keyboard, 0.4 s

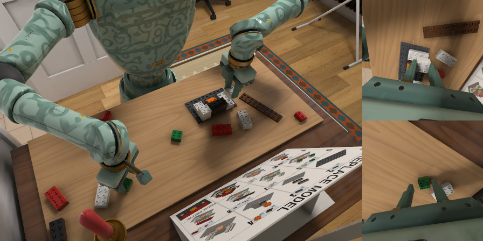R -147 630 243, 0 100 0, -36 0 -93, 46. L 166 595 532, 0 100 1, 48 1 -88, 30. Base. Camera 1470, 0 82 57, 100 0 0

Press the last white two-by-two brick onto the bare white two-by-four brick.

L> f7 w1 x30
